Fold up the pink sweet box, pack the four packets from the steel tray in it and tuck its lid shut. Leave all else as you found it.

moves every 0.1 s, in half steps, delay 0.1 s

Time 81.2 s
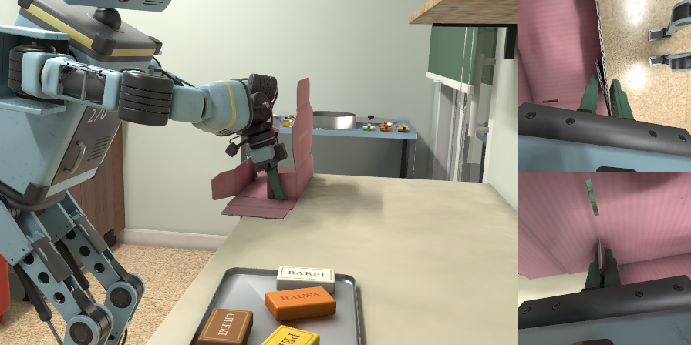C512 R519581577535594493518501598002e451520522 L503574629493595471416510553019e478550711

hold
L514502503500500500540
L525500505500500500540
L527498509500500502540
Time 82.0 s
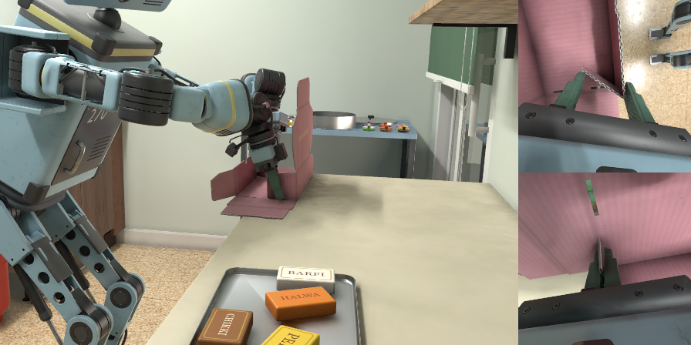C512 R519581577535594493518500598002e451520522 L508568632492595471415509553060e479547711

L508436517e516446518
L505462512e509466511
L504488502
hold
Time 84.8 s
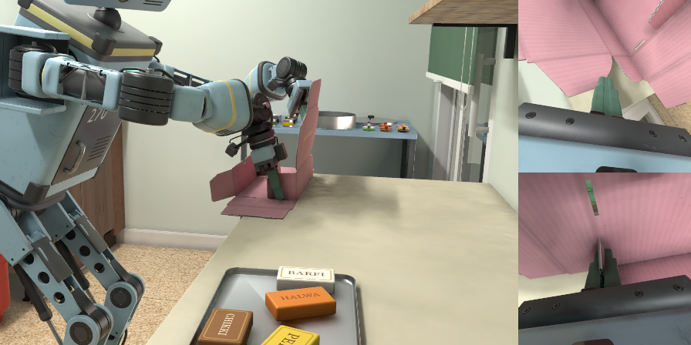C512 R519581577535594493518501598002e451520522 L542551645517569430481572566000e475538730

L534548515493522515500
L530538503495516513500
L530538501495514513500
L532538501493514513500
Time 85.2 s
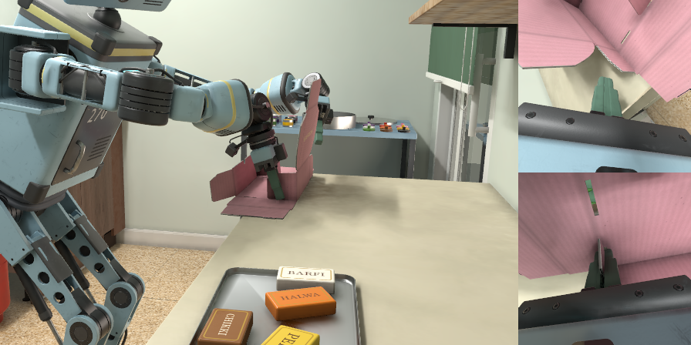C512 R519581577535594493518501598002e451520523 L548560648497565424484574565000e480539720

L523538494495512511500
L505542469
L487544455
L472538465504496498500
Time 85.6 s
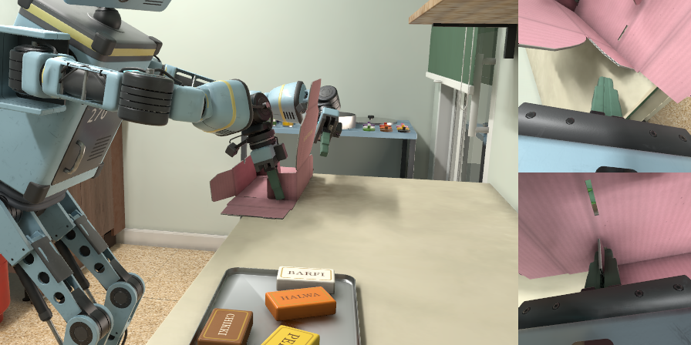C512 R519581577535594493518501598002e451520523 L551569643488562423484576564000e484537708

L462526484507490493500
L454514499511486491500e463530574
L448506507513486489500
L443502498519484488500
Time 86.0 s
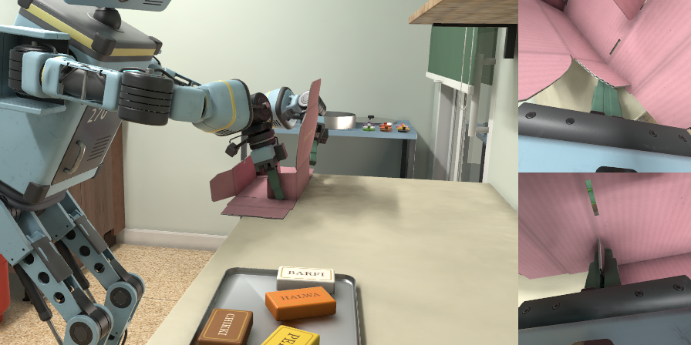C512 R519581577535594493518501598002e451520522 L541573641497568427484572567000e478545718

L439502478525480485500
L447498457526480481500
L462496442522480480500
L483492429519478474500
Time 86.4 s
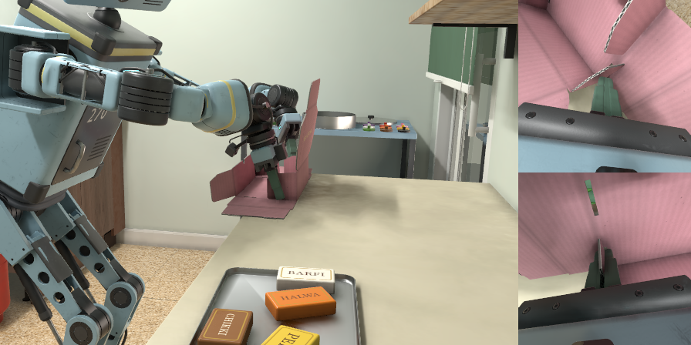C512 R519581578535594493517501598002e451520522 L529573635518579441482561577000e473546728

L500492426517476470500
L519494434513480474500
L533498448512486483500
L531500469509492491500
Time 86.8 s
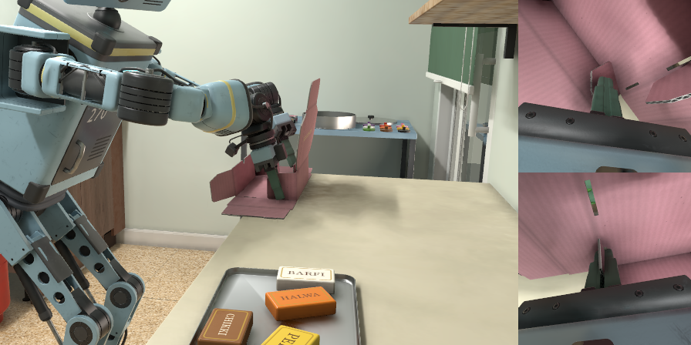C512 R519581578535593493518501598002e451520522 L530571621541579455480556581000e478546717

hold
L499498508496504504500
L485492528493510513500e492490541
L475482551488514519500e484486564
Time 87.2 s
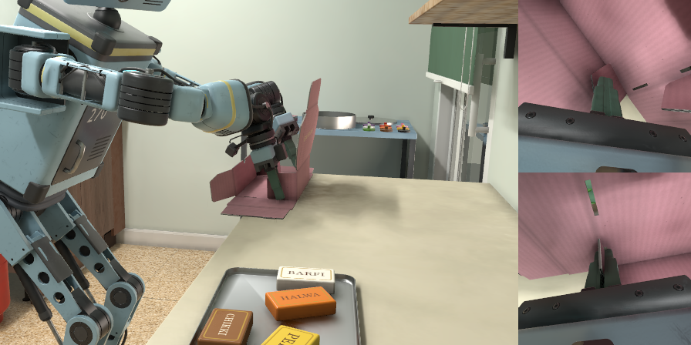C512 R519581577535593493518500598002e451520522 L531570620541580456480555581000e479546712

L471466567482516520500e476486581
L473460573480516518500e468486584
L481458570481514514500
L489466549487508507500
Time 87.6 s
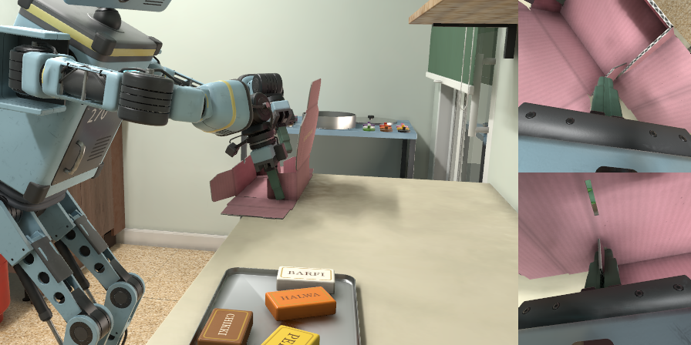C512 R519581577535593493518501598002e451520522 L525562634526578443482562576000e474543728

L496488521494504505500
hold
L504502498
L504502500500500500540
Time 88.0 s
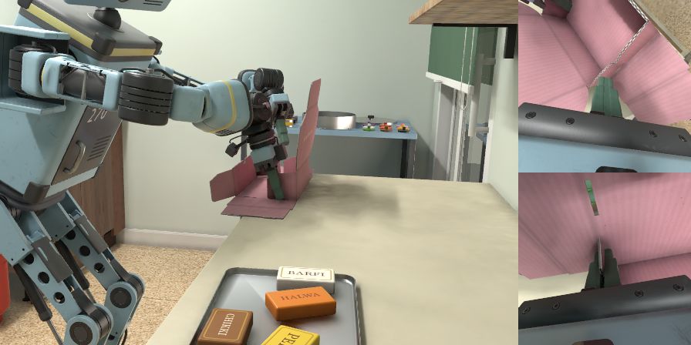C512 R519581577535593493518501598002e451520523 L524559639522576438482565574000e471541734

L487508513500496498540
R496530498 L463518532498492496540
R494528499 L443526548498490496540
R492526501 L432530557497490494537
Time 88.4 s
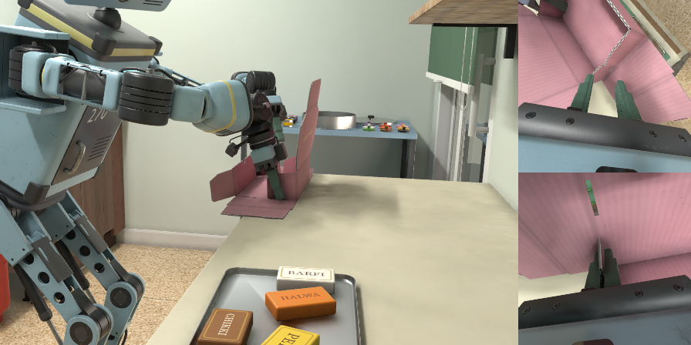C512 R519581577535593493518501598002e451520522 L518562644526575439481566572041e467542739

R488524501 L432536557495490492500
R484524502 L435542557495488492500
R482526502 L443556552493488495500
R484528502 L455572547491490495500
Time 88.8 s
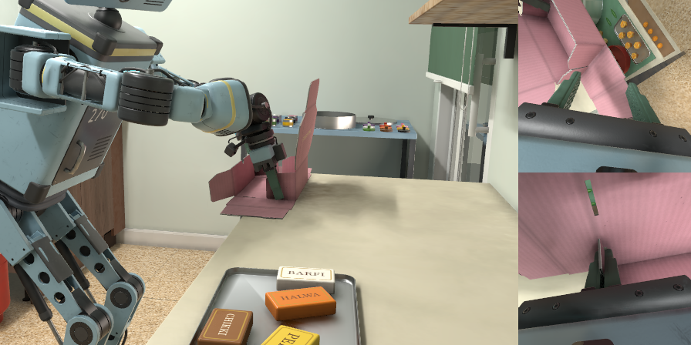C512 R518581578535593493518501598002e450520522 L503570656536571439478570568071e450539756

R486530501 L469586535493494495500
R488532501 L484594522498496496500e471508511
R488534499 L502594502
L518584482
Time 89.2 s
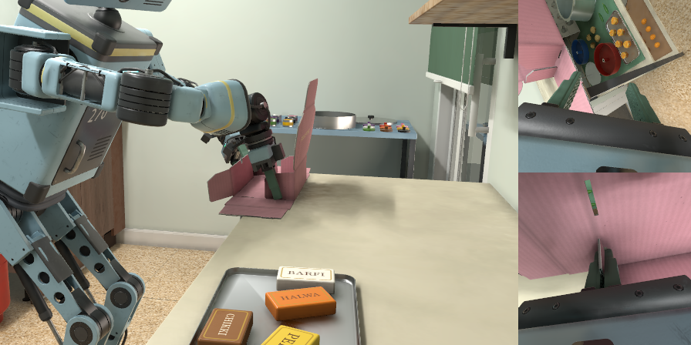C512 R518581578535593493518501598002e450520522 L498589663541567438477573564071e438537764

L533564468500498498500
L542540463
R490534499500500504500 L535506472500498498500
L517470488
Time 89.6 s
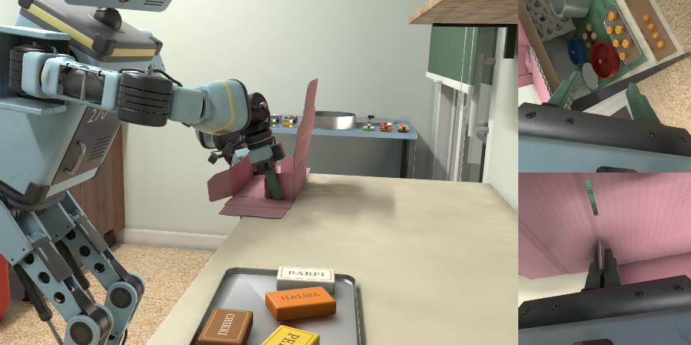C512 R518581578535593493518501598002e450520522 L505601656542566438478574564071e441550756

L503448494
L501438490
L505432485502502498500
L512430481504506496500e528480495
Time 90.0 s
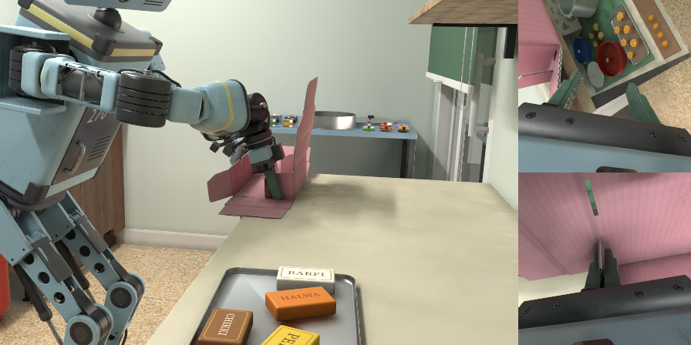C512 R518581578535593495518499598002e450521521 L505589654543566438478574564070e443548756

L516430478506502499500e537484486
L516430476509494505500
R490534499497498506500 L511432473511488511500
R490534501497498508500 L505432469512486515500
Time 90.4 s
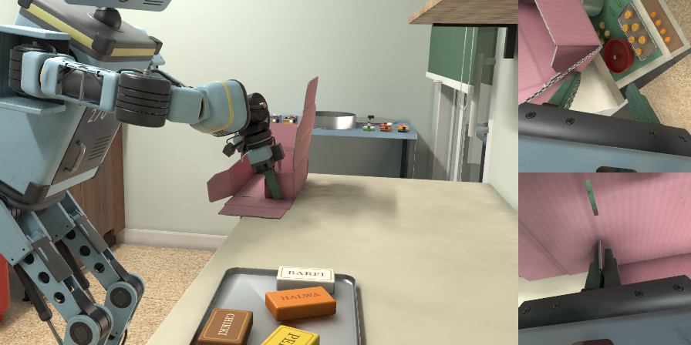C512 R518581578535593495518498598002e450521521 L508574650543570443476570568070e451546752

R490534501497498512500 L497434466516482520500
R488532501500498516500 L490440463525478528500
R488532501500498518500 L489460451529468529500e596482382
R488532501500498520500 L491484431529458525500e592478358
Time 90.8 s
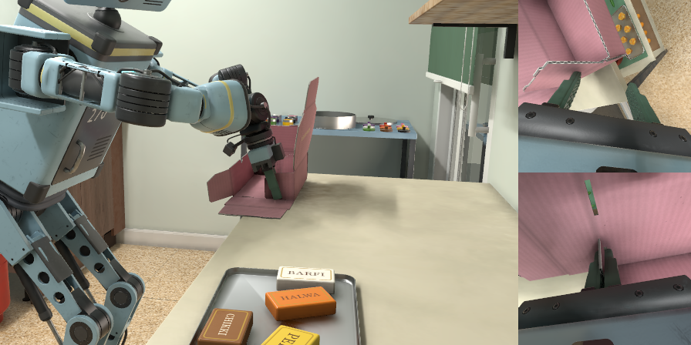C512 R518581578534594495518499598002e450521521 L506560643537584461455553572070e467545737

L488508427524448516500e573468368
L486528439519444506500e549464394
L490538461512458501500e525484431
L498542480504482502500e505508469
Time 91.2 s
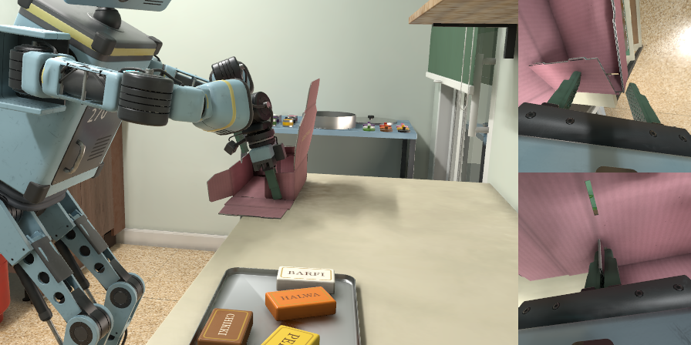C512 R518581578531595494518501598002e451520522 L503563630538592489426537556071e483538711

L511534489500496504500
L521524492501500506500
L519528494506502517500
L512538497509504531500
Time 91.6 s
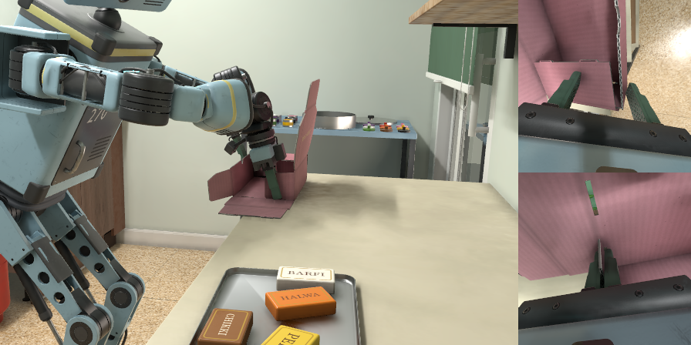C512 R518581578531595493518501598002e451520523 L505569628535593492422533553071e483540706

L504540500508504535500e503498488
L500534504507504531500e506486495
L494524519508524515500e504482518
L482514538508560495500e495484549
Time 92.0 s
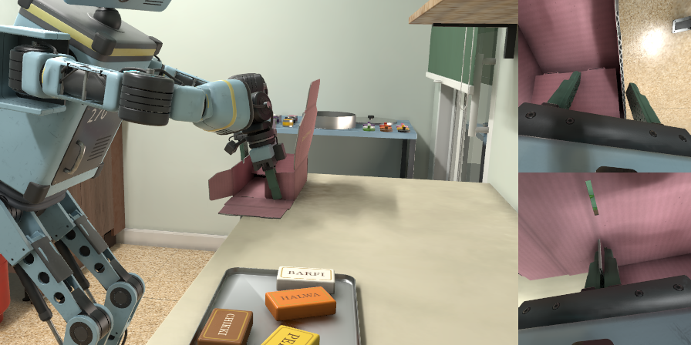C512 R518581578531595493518501598002e451520523 L506576628513599498420512558071e484539703

L498510540510582479500e494482555
L533508525512586465500
L563506506516580458500
L578500492520572456500
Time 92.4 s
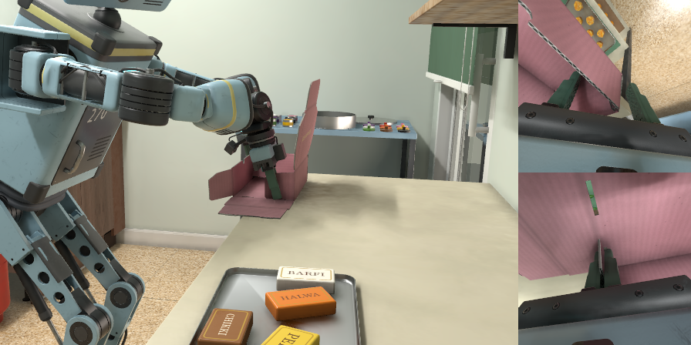C512 R518581578531595493518501598002e451520523 L508577634530595493469516594071e483535714

L579498486522564456500
L577496484522558460500
R490532501503498512500 L557496488517540472500
L528498495509516487500
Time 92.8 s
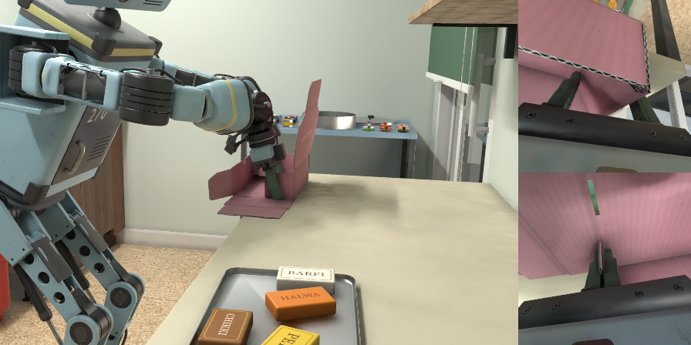C512 R518581578530595493518501598002e451520523 L524576632554583488519502598071e484531715

hold
hold
L504506498500500500460
L508508497500502500460
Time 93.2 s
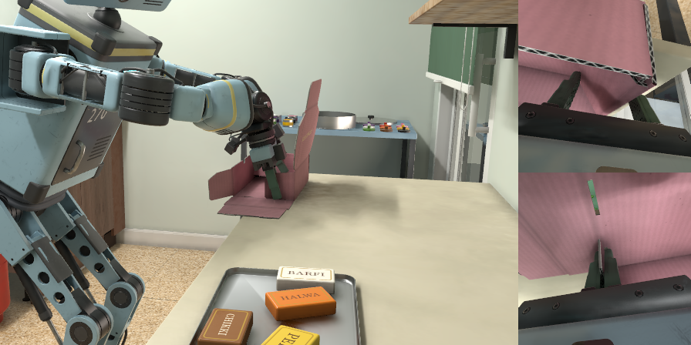C512 R517581578530595493518501598002e451520523 L526576631556582487522500598071e484531715

L506508499500502502460
L504504504500500500460
L505502506500498500460
L505502510
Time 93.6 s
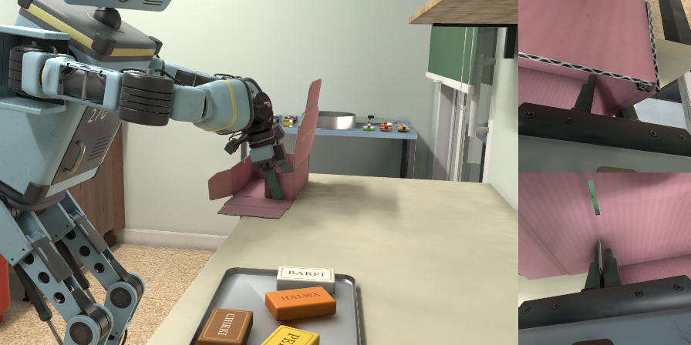C512 R517581578530595494518500598002e451520523 L526577631556582486524500597025e484531715

hold
L504506502
L502504498
hold
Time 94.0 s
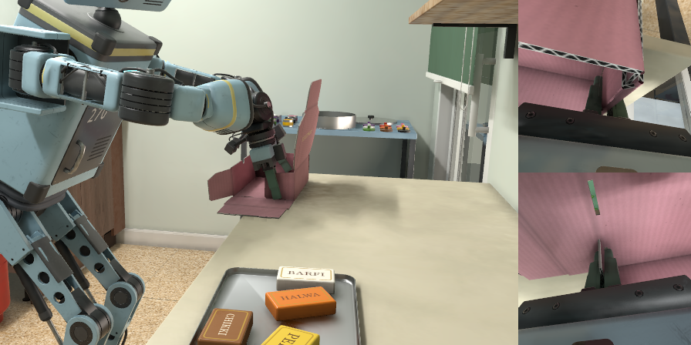C512 R517581578530595493518501598002e451520523 L527577633556582487523500597009e484531716

hold
L504512496500500500508
L506518495
L508530495
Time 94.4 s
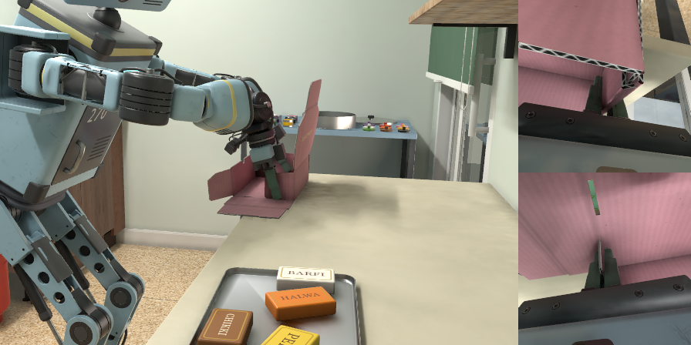C512 R517581578530595493518501598002e451520523 L527577633556582487523500597010e484531716

L508540497
L508544497500500502508
L506542497
L506544497
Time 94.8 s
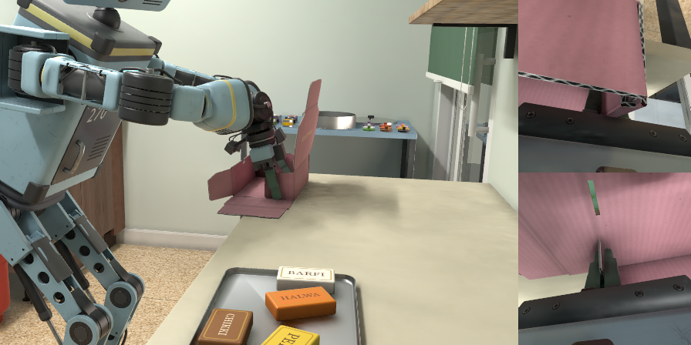C512 R517581578530595493518501598002e451520523 L527579632556582487523500597010e483532716

L506546497
L508546497
hold
hold
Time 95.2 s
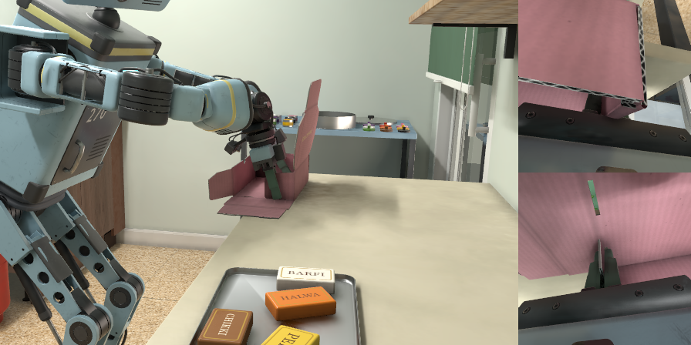C512 R517581578530595493518501598002e451520523 L527580632554583487523500597010e484533715

hold
hold
R492530501503498512510 L508544497500500496492
R492530501503498512507
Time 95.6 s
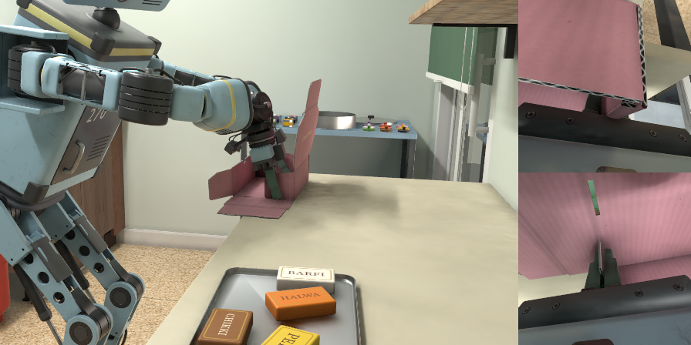C512 R517581578530595493518501598003e451520523 L527580632554583487523500597010e484533715

L508544497
R493530495
R491510495501500508500 L508538497500498500500
R488472497500500504500 L510528497501498508500
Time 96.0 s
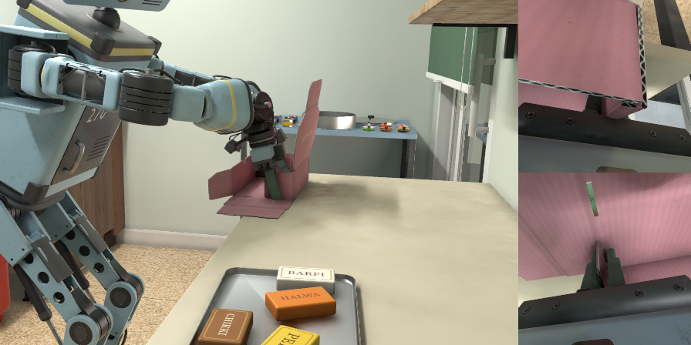C512 R517581578529596495518500598009e451521523 L527580632554583487524500597009e484533715

R490426501498500500500e499456490 L510524497503498510500
R494390505498502496500e499436492 L506522499
R469404509508506503500e486452477 L500522502501500508500
R431438511528514513500e467482455
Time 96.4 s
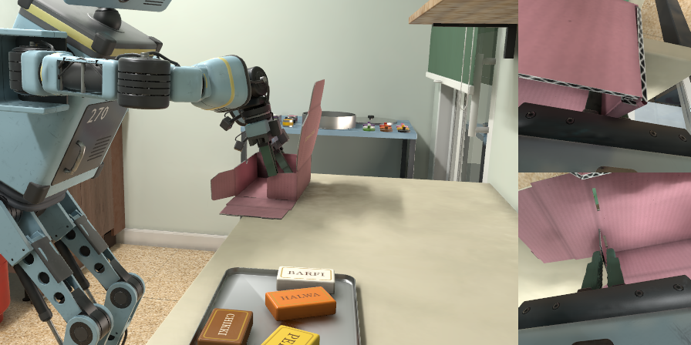C512 R513564579530595494519500598009e450513521 L528580632553584487523500597009e484533714

R403472512540520520500e452510441
R391494515546522521500e439526434
R389506517547522523500e431534435
R393512517545522524500e428536441
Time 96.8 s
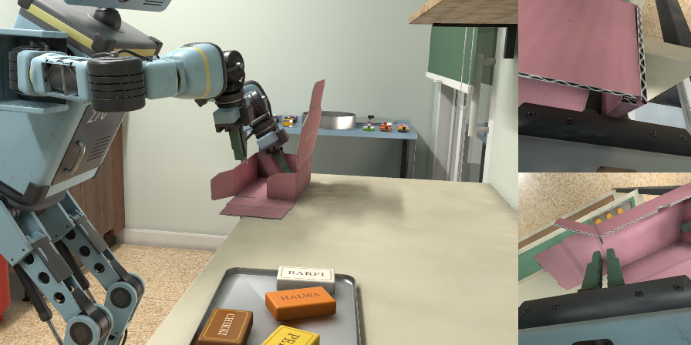C512 R492559582518596520534475591009e441513509 L528580632552584487523500597009e484533715

R421524514534516519500
R458552506
R489564495506502501500
R502556480503504494500
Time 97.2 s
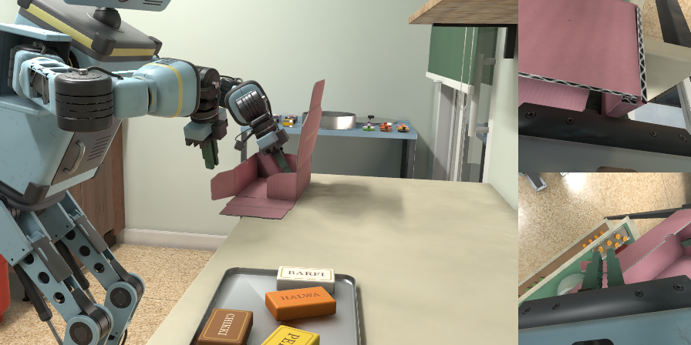C512 R477566584511592537545462581009e428520500 L528580632552584487523500597009e484532715

R514538460505506487500
R529518447506506481500
R547506447508508477500
R564504461512508479500
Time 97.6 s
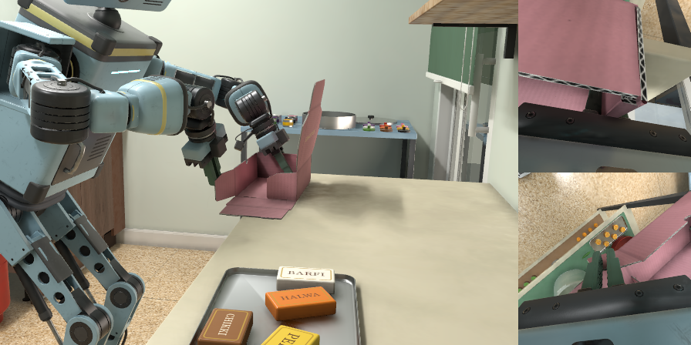C512 R482572575523589541543454577009e419524495 L528580632552584487523500597009e484532715

R573502484513502487500e509506505
R575502508512496499500e540506522
R568502531507492511500e566508539
R555502551502490522500e582506554 L500522502503500506500
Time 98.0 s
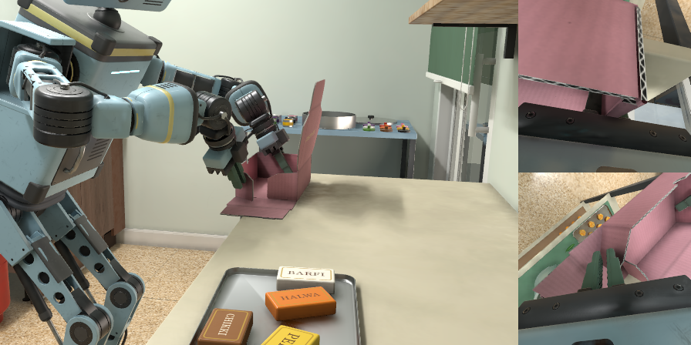C512 R497573573527583548540444573009e420526496 L528580632552584487523500597009e484533715

R535502565497488526500e587498563
R512502573493488529500e581490566
R491502569491490527500e564492560
R477502555490492521500
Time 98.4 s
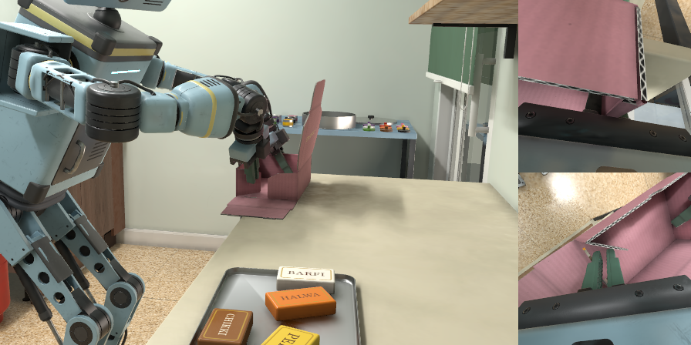C512 R502572587506588547544456578008e438525509 L528580632552584488523500597009e484532714

R477502534493496513500
R489502515
R505496491502502496500
R519484468506506483500
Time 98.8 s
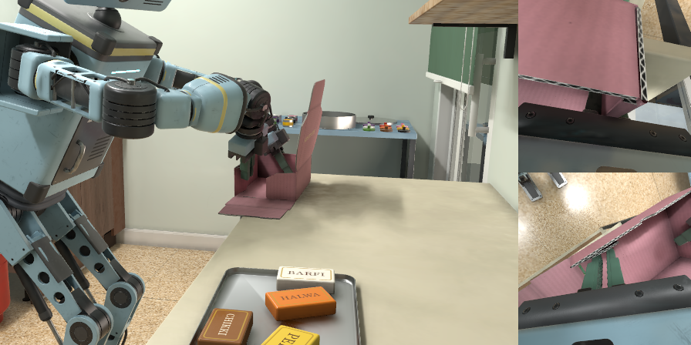C512 R498572594498590543545462581009e444525515 L528580632552584487524500597009e484532715

R525470451507510473500
R520458444505512469500
R510452445501514472500
R501454450500514476500
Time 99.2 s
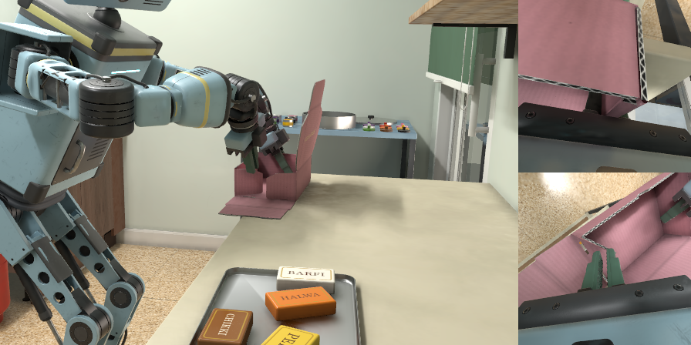C512 R502565583520587546542450576009e436523506 L528580632552584487524500597009e484532715

R498466464498508484500
R500486484
hold
hold
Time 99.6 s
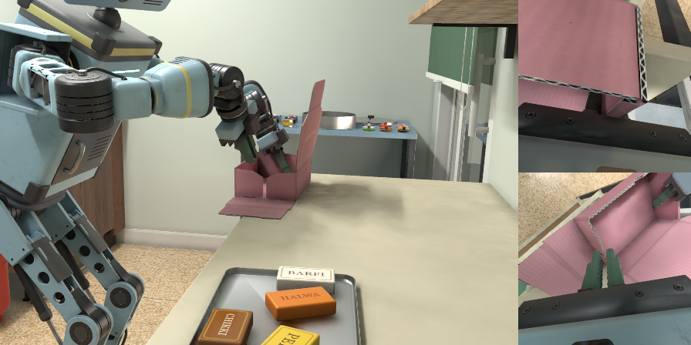C512 R502559577530584544541447574009e429520500 L528580632552584487524500597009e484532714

R502502500
hold
R498504496500504498540
R480514482503514492540e459502474
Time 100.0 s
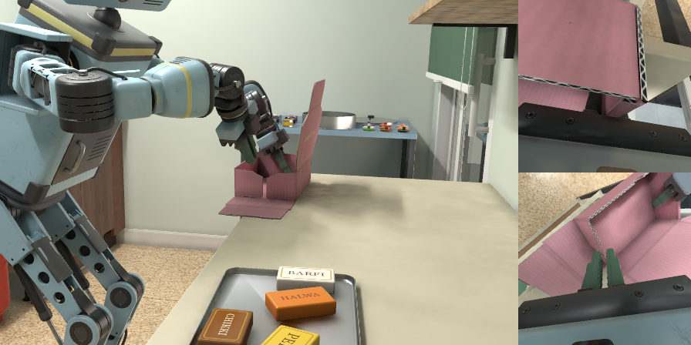C512 R501559577530584544541447574009e429520500 L528580632552584487524500597009e484532714

R459526468509526487540e425508457
R446534459512532483540e403512452
R441538458512532481533
R444544464510528483500
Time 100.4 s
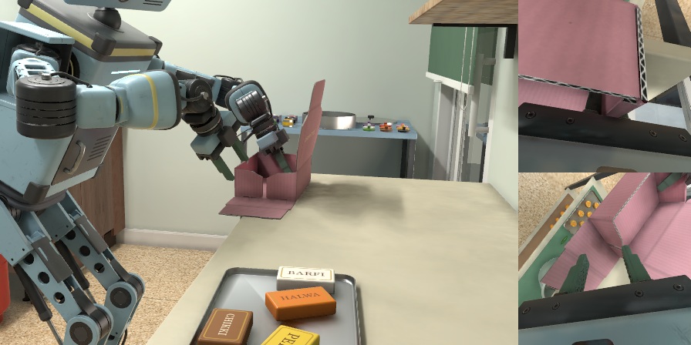C512 R492564570548577542548437561059e415522492 L528580632552584487524500597009e484532714

R449552469509522485500
R453562473507514489500
R458572478505508491500
R472586485501506494500
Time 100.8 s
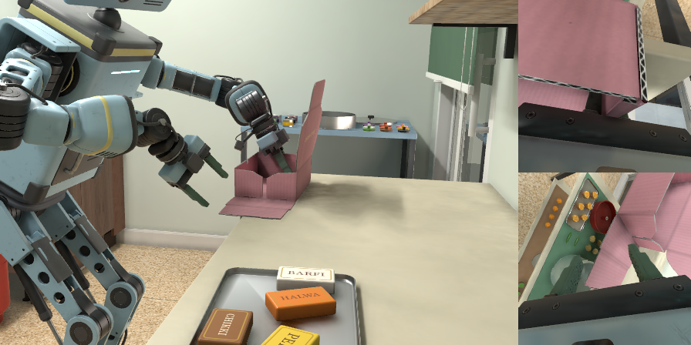C512 R480576563561568539549428549070e395525487 L528580632552585487524500597009e484532714

R491594491
R514590503
R533576511e536546518
R550552513498502498500e546540521
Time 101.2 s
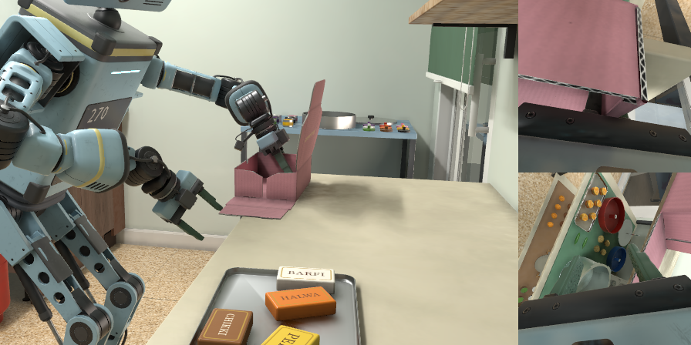C512 R480595563564567539548427548070e392533488 L528580632552585487524500597009e484532714

R553524511498504496500e542528520
R533490507
R512458503
R505440506
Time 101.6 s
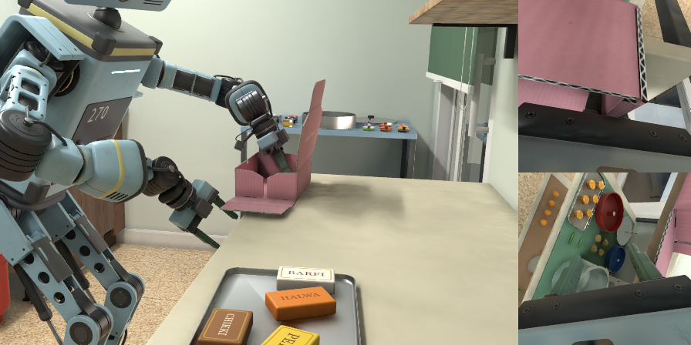C512 R488597565565566537548426548070e400538492 L528580632552585487523500597009e484532714

R507436511500498500500 L500520502
R517432512498496498500
R525430511492492497500
R533430511484488498500e543466504
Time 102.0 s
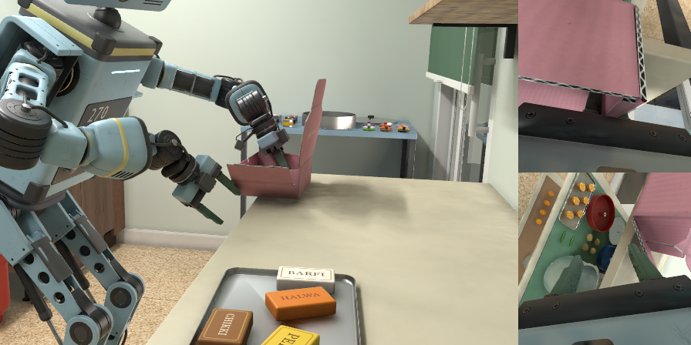C512 R490583567565566537546427550070e402533490 L528580631551585486522502598009e484533715

R539428508474486501500
R545428507468482503500
R547430509463478508500
R550434513459474516500
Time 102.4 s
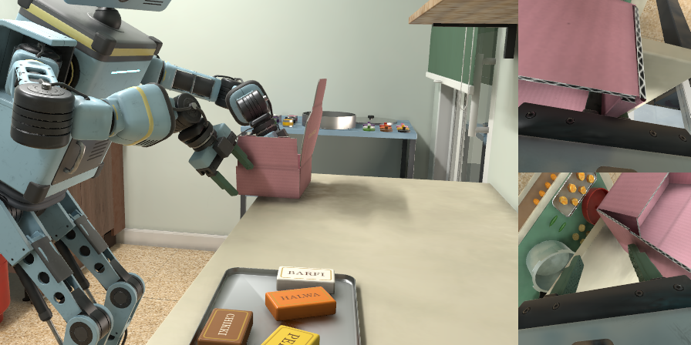C512 R498567568560574529540440570070e413526492 L528580631551585487522502598009e484533715

R548442519458474520500
R545468532463480514500e593454559
R543496542468486505500e578470558
R541516542466490500500
